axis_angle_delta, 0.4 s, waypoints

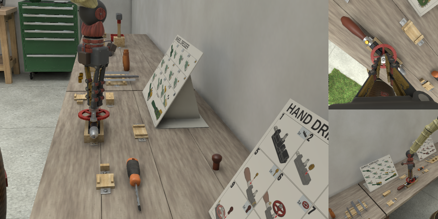R 498 134 886, -2 1 -100, 42 -91 -2, 15. Base. Camera 132 -909 1255, 49 80 -34, 86 -51 4

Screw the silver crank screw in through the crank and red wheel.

position: 0.0 0.0 0.2; rotation: 0.03 0.00 1.00 13.0; gripper: 1.5
base: 0.0 0.0 0.0
